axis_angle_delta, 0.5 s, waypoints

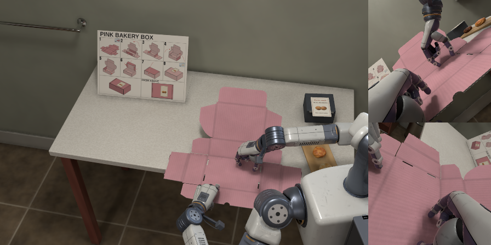R 484 201 26, -3 -4 -100, 60 80 -5, 30, tips 15 16 124, 15 77 125, 6 44 74, -10 40 66, -21 39 59. L 369 349 9, 47 -28 -84, -72 43 -54, 34, tips 15 -13 124, 15 -80 125, 6 -44 75, -10 -40 66, -22 -39 59. Camera -699 514 1540, 69 -5 -72, -12 -99 -5

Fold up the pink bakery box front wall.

right position: 0.0 0.0 -1.9; rotation: 0.72 -0.31 -0.61 0.3; gripper: 3.0; thumb: 0.0 0.0 0.0; index: 0.0 0.1 0.0; middle: 0.0 0.0 0.0; ring: 0.0 0.0 0.0; little: -0.1 0.0 -0.1
left position: 1.9 -0.7 2.8; rotation: 0.44 0.86 -0.26 4.5; gripper: 2.3; thumb: 0.0 0.0 0.0; index: 0.0 0.0 0.0; middle: 0.0 0.0 0.0; ring: 0.0 0.0 0.0; little: 0.1 0.0 0.0
